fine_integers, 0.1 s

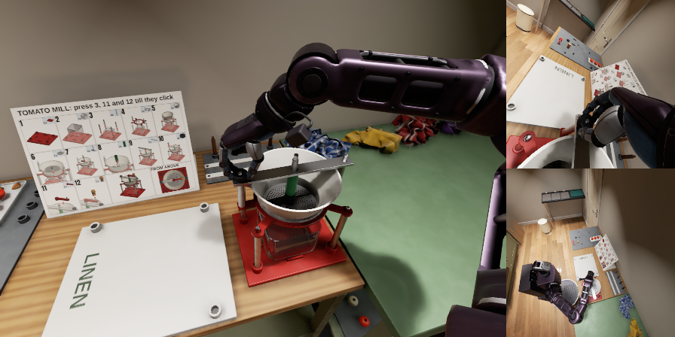R 436 -76 253, 0 1 -100, 44 90 1, 17, tips 13 24 104, 22 56 106, 4 52 104, -9 36 47, -18 35 42. Base. Head -14 41. Camera 132 -23 530, 73 -18 -66, -24 -97 0
43613,-7613,25273,-7106,-30569,-96,1706,1277,2441,10381,2166,5589,10598,360,5225,10430,-867,3592,4704,-1834,3533,4242,0,0,0,-2437,7152

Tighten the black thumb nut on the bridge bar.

43634,-7508,25251,-7060,-30605,-70,330,1298,2531,10382,2176,5485,10598,358,5116,10439,-907,3630,4709,-1783,3466,4298,-1,7,2,-2431,7151
